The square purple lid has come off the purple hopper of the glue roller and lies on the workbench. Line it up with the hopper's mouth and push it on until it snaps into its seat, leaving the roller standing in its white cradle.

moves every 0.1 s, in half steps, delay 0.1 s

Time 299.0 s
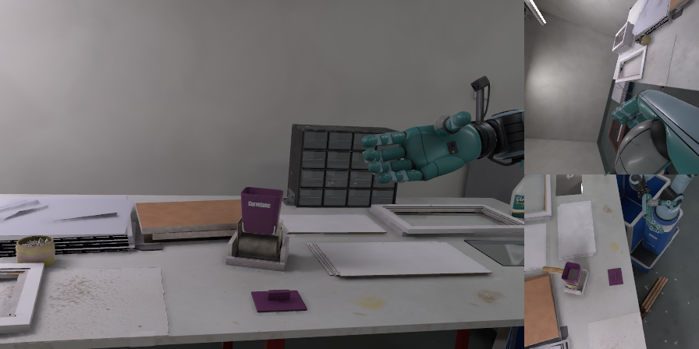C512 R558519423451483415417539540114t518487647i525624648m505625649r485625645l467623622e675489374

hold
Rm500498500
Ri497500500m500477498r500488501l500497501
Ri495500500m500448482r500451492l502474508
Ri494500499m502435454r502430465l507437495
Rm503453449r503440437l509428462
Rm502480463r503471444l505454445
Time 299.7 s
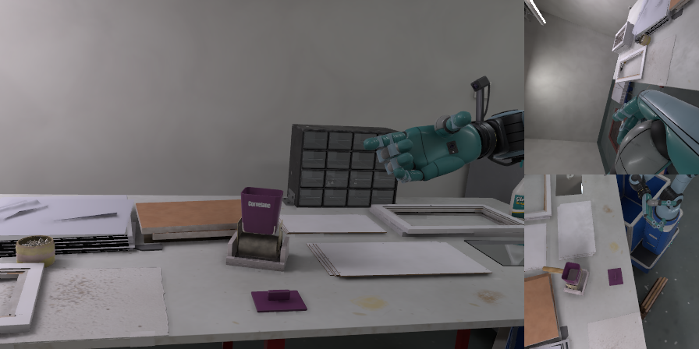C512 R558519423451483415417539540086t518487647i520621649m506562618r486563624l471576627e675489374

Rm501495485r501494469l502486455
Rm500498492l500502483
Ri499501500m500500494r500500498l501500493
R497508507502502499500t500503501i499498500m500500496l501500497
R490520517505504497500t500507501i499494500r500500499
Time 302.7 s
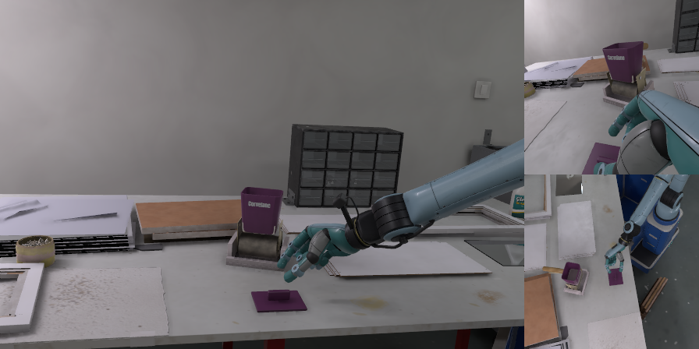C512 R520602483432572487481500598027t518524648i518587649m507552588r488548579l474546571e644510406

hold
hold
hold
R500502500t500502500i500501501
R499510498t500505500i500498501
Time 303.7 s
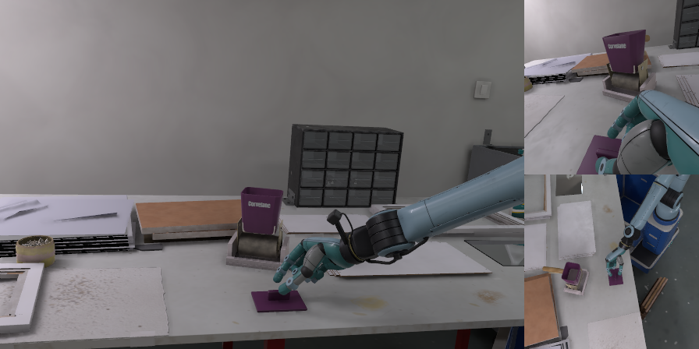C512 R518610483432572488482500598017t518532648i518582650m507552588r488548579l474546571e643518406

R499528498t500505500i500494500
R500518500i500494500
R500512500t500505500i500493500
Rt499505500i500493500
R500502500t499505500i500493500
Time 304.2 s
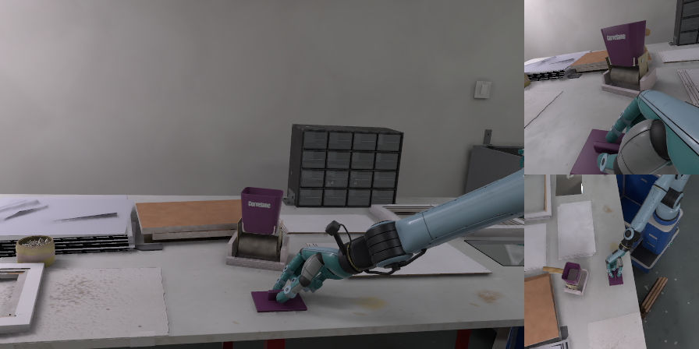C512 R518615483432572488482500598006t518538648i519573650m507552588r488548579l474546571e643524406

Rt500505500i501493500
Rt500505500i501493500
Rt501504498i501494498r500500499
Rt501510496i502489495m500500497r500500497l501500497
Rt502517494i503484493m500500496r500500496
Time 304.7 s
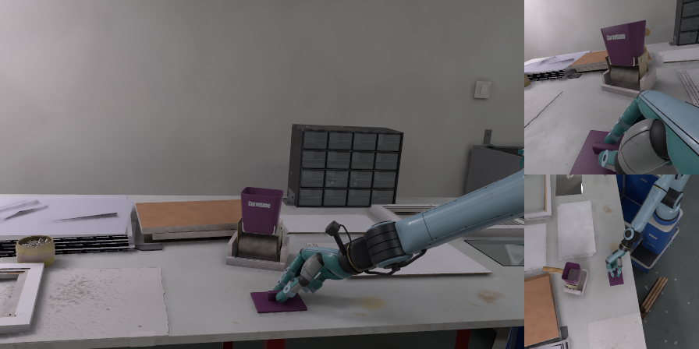C512 R518615483432572488482500598001t518541649i519567650m507552588r488548579l474547571e643524406

R500494500t502518494l501501497
R500482500m500500496r500500497l501501497
R500462500i502484494m500500496r500500497l501501497
R501438502500502500500t502516495m500500496r500500497
R500412507500506500500m500500496r500501497l500500497
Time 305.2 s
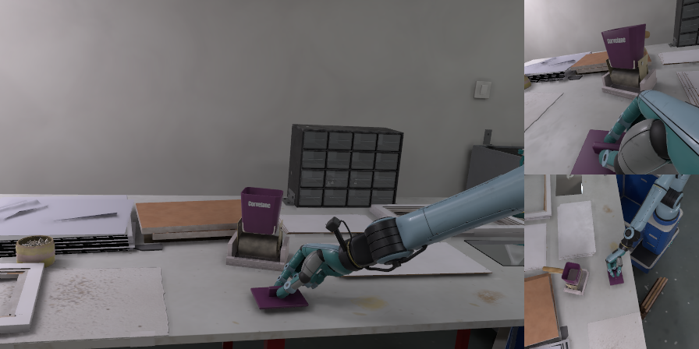C512 R518612483432572488482500598000t518543648i519567649m507552582r488548573l475548566e643522406

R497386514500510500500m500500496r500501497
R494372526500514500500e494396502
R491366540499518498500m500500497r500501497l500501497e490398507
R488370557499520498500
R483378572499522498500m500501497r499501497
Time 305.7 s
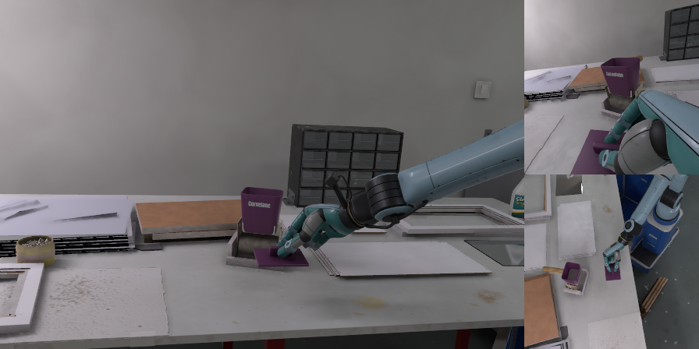C512 R517589488431572494490499600000t518542648i519567649m508552577r489549569l474548562e643505406

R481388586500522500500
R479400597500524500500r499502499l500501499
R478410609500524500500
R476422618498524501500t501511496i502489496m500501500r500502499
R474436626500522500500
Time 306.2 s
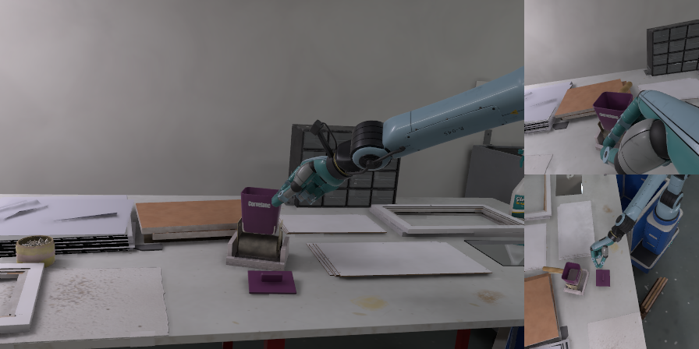C512 R513568506431572504506500600000t518548646i520561648m508553575r488551567l474550560e637494411

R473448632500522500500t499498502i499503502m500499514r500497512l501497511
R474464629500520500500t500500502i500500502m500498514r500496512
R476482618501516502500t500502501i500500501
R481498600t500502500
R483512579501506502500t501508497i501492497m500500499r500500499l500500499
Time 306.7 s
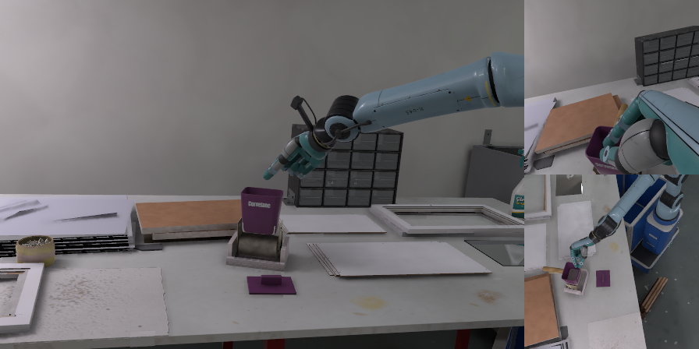C512 R508559532432573512519501598000t518547648i520563650m508552588r488548578l475547571e626497423

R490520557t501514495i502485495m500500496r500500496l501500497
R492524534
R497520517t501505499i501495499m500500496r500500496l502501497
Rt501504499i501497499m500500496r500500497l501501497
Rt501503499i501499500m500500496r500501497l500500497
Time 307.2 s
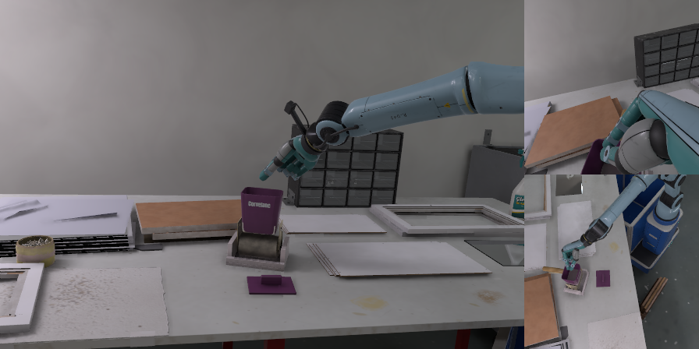C512 R506563541432572514521501598000t517547648i520560649m508552584r488548574l475547567e620501431

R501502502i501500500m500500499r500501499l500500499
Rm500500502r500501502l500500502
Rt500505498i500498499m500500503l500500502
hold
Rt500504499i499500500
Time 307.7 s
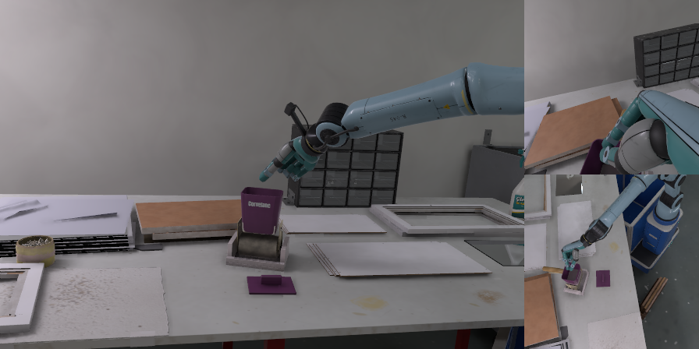C512 R507563541432572514521501598000t518546648i521560649m508552583r488549574l475547567e620501431

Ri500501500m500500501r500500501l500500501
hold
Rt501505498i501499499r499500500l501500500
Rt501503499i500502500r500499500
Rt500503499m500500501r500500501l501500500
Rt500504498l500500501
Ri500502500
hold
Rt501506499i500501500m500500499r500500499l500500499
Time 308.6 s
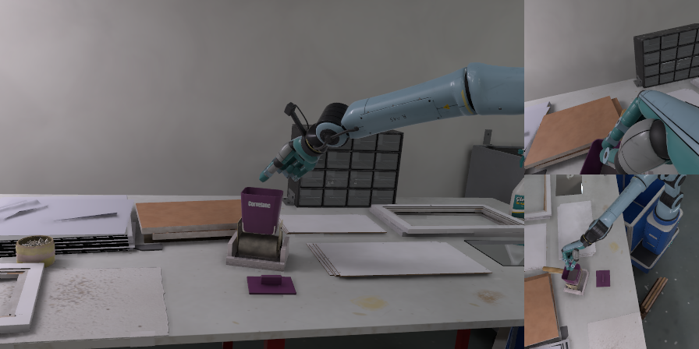C512 R507563541432572514521501598000t517545648i521559649m508552585r488548576l474547569e620501431

Rm500500498r500500498l501500498
R501494494t500504499i500503500
R504482485t500493500i498513502m500500501r500500501l501500500
R509466467t500480500i497525503m500500504r500500502l500500502
R515450447t500476500i497529502m500500505
R520444423t500482499i498524500r500500503l500500502
R528450402500496500500t500492499i499515498l500500502
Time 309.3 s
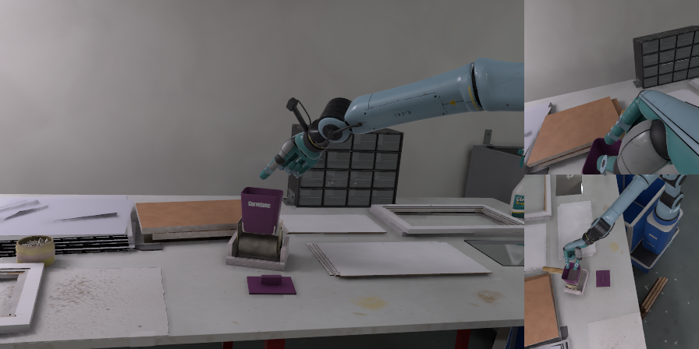C512 R508559537432572514521501598017t517530648i519578653m508552587r488548576l475547569e623499428

R533472388502492499500t501499500i500504498
R535506384500486500500l500499501
R532544391500482500500
R528578406500480500500t500501500i500499499
R523604424500478500500t500501500i500499499
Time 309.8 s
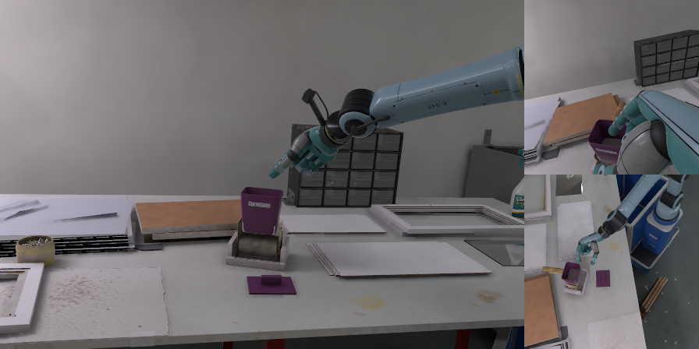C512 R513555517431571511516500599030t518523648i518589650m508552589r488548579l474546571e635493414

R517620443499478498500e515522490
R512630458499478498500t500501500
R510634472500478500500i500499500
R508632480498480501500t500501500
R505624487498482501500
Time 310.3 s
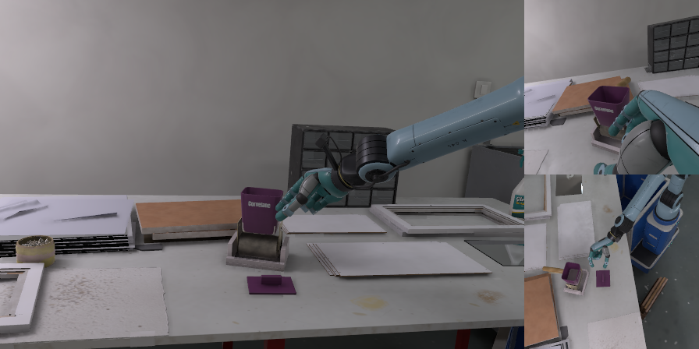C512 R517578504431572501501499600028t518524648i518588649m508552589r488548579l474546571e638497412

R503608491498486501500
R502590496500490500500
R502568499
R502550499500496500500
R502532499
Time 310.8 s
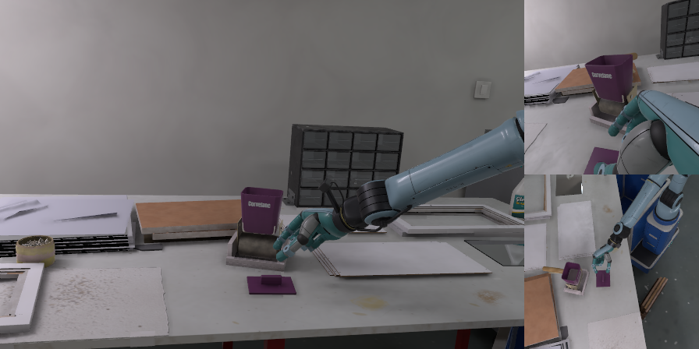C512 R517599502431572494491500600028t518524648i518587649m508552589r488548579l474546571e636510414

hold
hold
hold
hold
R494506499t500502500i500497500
R490514500t500504500i500496500
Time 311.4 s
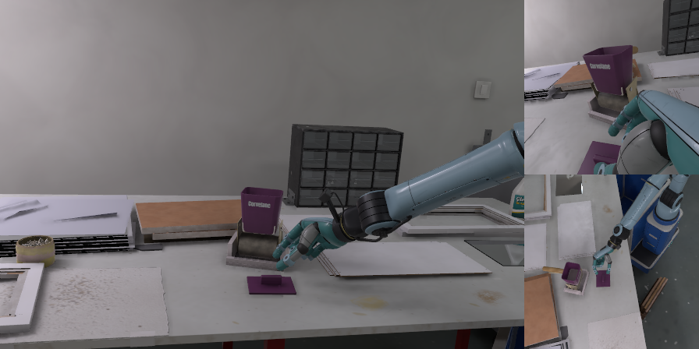C512 R517604502430572493490500600028t518524648i518587649m508552589r488548579l474546571e636514414

R484526498t500504500i500496500
R484534498t500504500i500496500
R486540497t499504500i499496500
R489542498i499496500
R494538499t500504500i500495500
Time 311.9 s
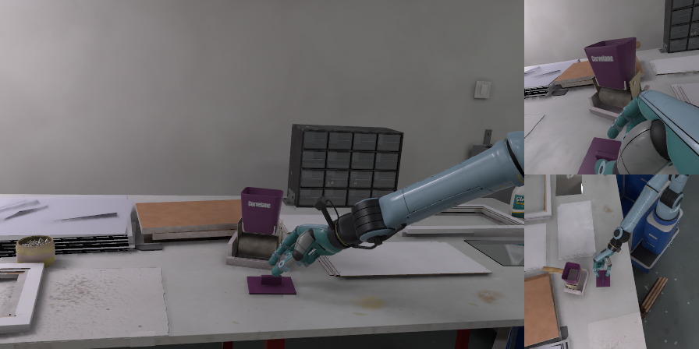C512 R515608502431572493490500600020t518529648i518582649m508552589r488548579l474546571e635519415

R497530499t500504500i500495500
R500522500t500504500i500495500
R500516500t500504500i500495500
R500510500t500504500i500495500
Rt500504500i500494500
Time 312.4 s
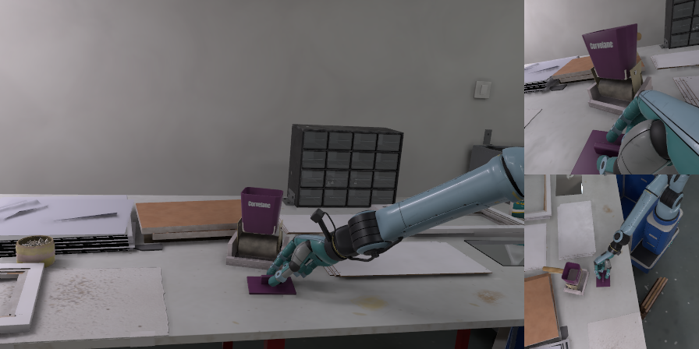C512 R514615502431572493490500600011t518535648i518575649m508552589r488548579l474546571e634525415

Rt500504500i501494500
R500500500t500504500i501494500
Rt500504500i501494500
Rt500504500
Rt500504499i500495498m500500499
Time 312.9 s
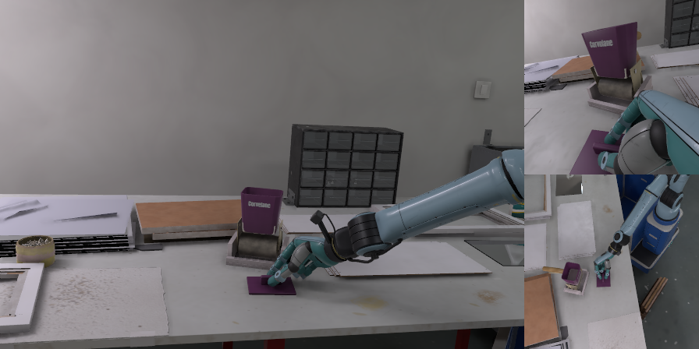C512 R514615502430572493490500600002t518540648i519567650m508552589r488548579l474546571e634525415

Rt501510497i502490496m500500497r500500497l501501497
Rt502516494i503484493m500500496
Rm500500496r500500496l501501497
Rt501516495i502483494m500500496r500500497l501501497
Ri502484494m500500496r500500497
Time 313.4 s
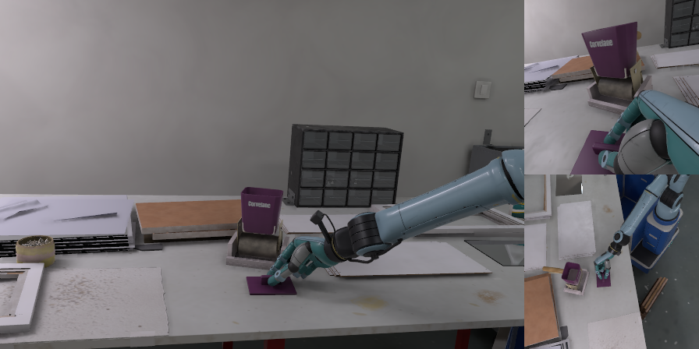C512 R514615502430572493490500600000t518541648i520566649m508552585r488548575l475547568e634526415

Rm500500496r500500497l500500497
R500494500t502516495m500500496r500500497l500500497
R500486500
R500468500m500500496r500501497l500501497
R500448500500502500500
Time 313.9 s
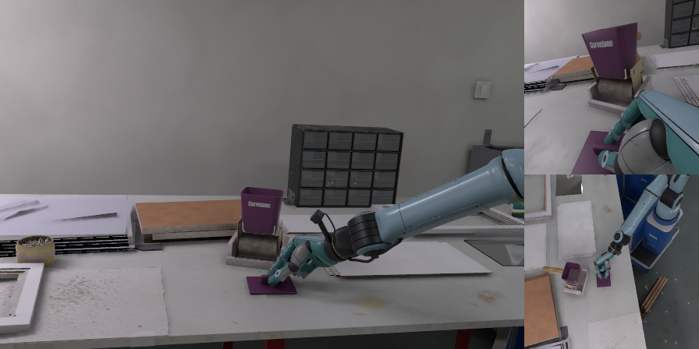C512 R514614502430572493490500600000t518541648i519566649m508552579r489548571l475548564e634525415

R498422501500504500500m500501497r500501497l500501498
R499400503500506500500e504420492
R498380508500510500500m500501498r499501498l500501499e506410491
R498374511500512500500e504408492
R496372519499514498500e501412494
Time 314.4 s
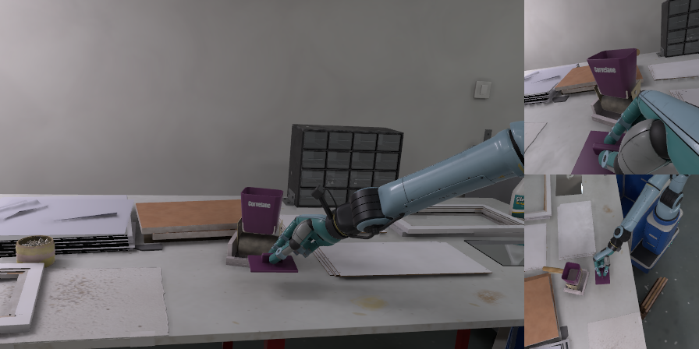C512 R514599502430571496494500600000t518541648i519566649m508553575r488549567l474549561e635513414

R494374526499516498500r500502499e499424498
R491376540499518498500e494440502
R489382551500518500500
R484392566500518500500
R485402581500518500500
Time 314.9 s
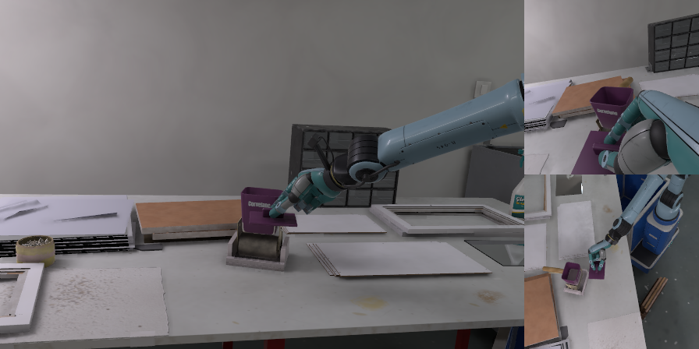C512 R513574509430571504505500600000t518541648i519566649m508554574r488551566l474550561e635498414

R480418596500518500500
R478436607500516500500
R478458609500514500500
R480484606500512500500
R483504589
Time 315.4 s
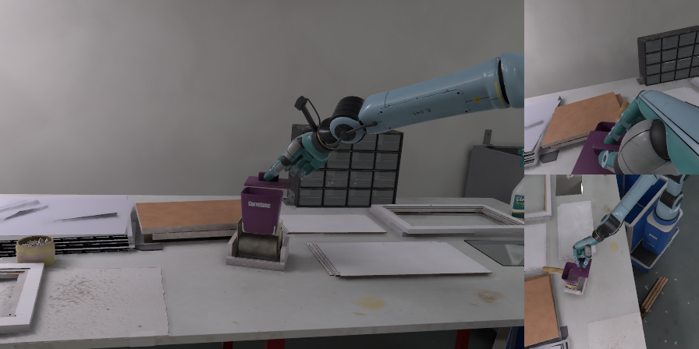C512 R509558528431572511516501599000t518541648i519566649m508554574r488551566l474550561e628497422

R488522568
R493530546
R495528525
R499522513
hold
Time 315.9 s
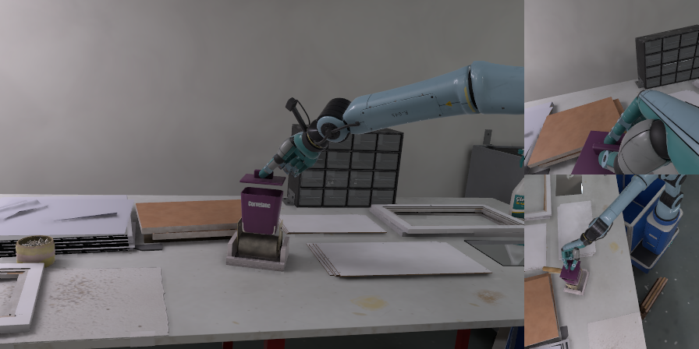C512 R506561541432572513519501598000t518541648i519566649m508554574r488551566l474550561e621501431

hold
hold
hold
R500506500
R502510499500502500500
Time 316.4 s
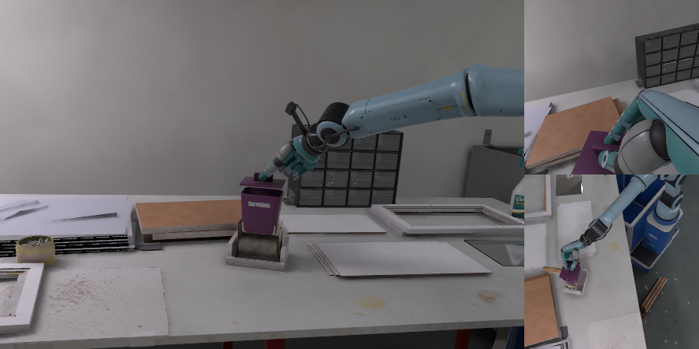C512 R506563542431572513520500598000t518541648i519566649m508554574r488551566l474550561e621502431

R502518499
R502520499
R500520500
R500516500
R500514500
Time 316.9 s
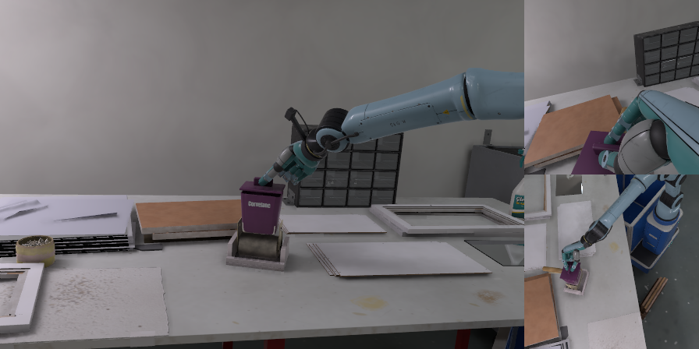C512 R506566542432572514521501598000t518541648i519566649m508554574r488551566l474550561e620503431

R500516500
R502518499
R502520499
R502524499
R501530502
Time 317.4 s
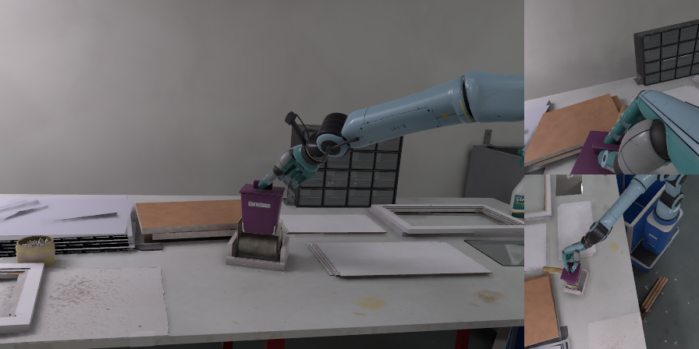C512 R507568542431571514521500598000t519541648i519565649m508554574r488551566l474550561e620503431

R501536502
R501542502
R502538499
hold
hold
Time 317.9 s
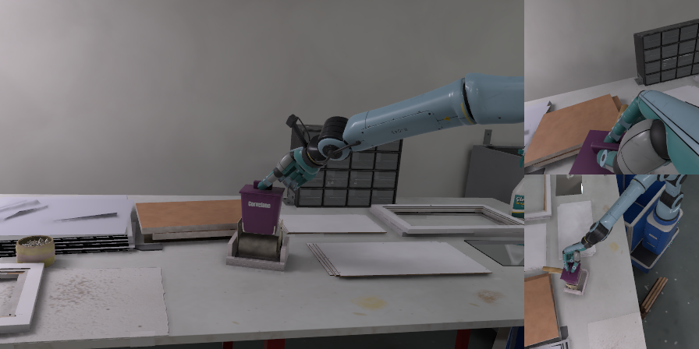C512 R507569542430570515520500598000t521541648i519565649m508554574r488551566l474550561e620504432

R500536500
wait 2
R500528500t499508498i501492498
R500518500t500501500i500500501
R500510500t500499500i500501500
R497504499
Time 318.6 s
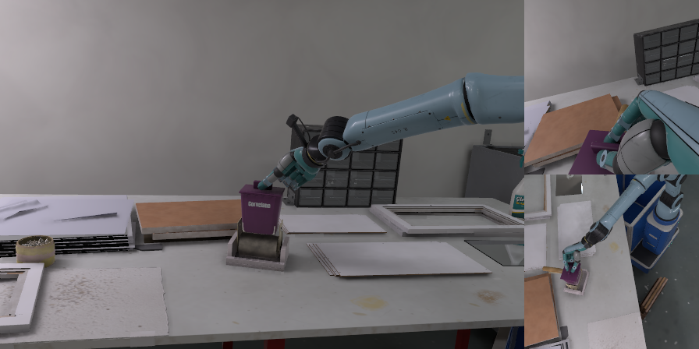C512 R507569542431571515520500598001t521540648i520565650m508553574r488551566l474550561e620504431

R497502499t500500499i500502499
Rt500499500i499502500
R500500500t500495500i499506500m500500501r500500501
R500498500t498491500i498513500m500500502r500499502l500500503
R500494500t498489500i498519499m500498508r500497507l500499504
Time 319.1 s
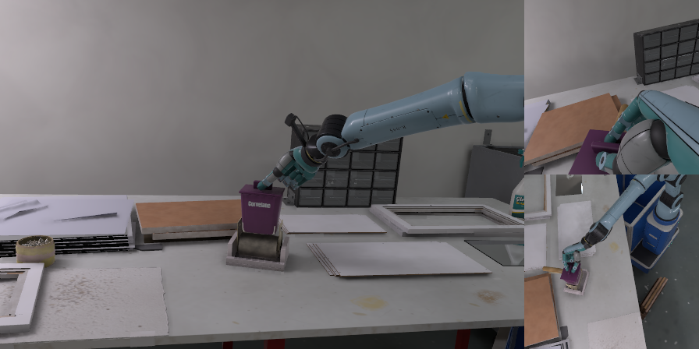C512 R507569542432571514521500598006t521537648i519568649m508553575r488551567l474550561e620503432

R500488500t498489500i498522499m500497508r500498505l501497507
R502472499t498490500i499517499m499499509r500498508l501498504
R506454494t499495500i500504501m499500507
R516432484t499499500i500497501r500499505l500500502
R528414474i501495501
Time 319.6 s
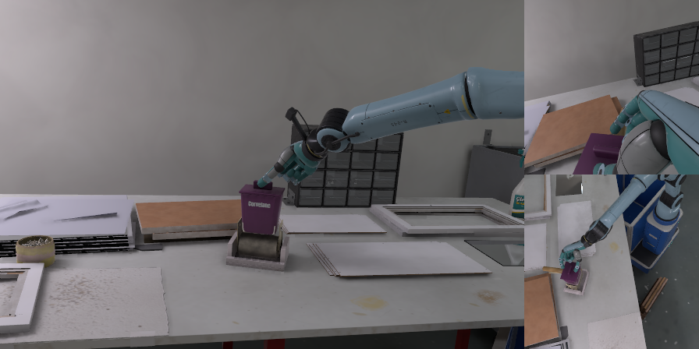C512 R507565541432572514521501598031t518523648i517591648m507551587r488548577l474547567e620502431

R539408461l500500502
R548410453i500498500m500501501l501500502
R548426453500500500500
R544438458
R534458468l500499501
